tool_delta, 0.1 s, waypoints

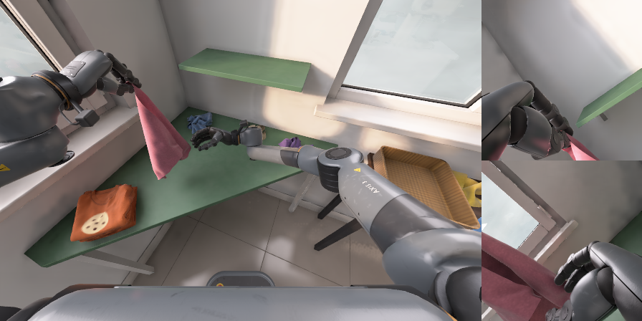R -164 439 445, -75 7 -65, -65 1 76, 33, tips 16 22 124, 26 71 125, 6 72 124, -15 72 121. L -273 193 406, 17 71 69, -16 71 -69, 0, tips 16 -43 123, 24 -52 125, 6 -50 126, -13 -47 121. Base. Head 0 50. Camera 1406, 0 77 64, 100 0 0

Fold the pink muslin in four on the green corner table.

R506503528499500500499t500500500i500500500r500500500 L500500500500499499500t505472486i499518492m500511494r500500500 B499500500 E502500
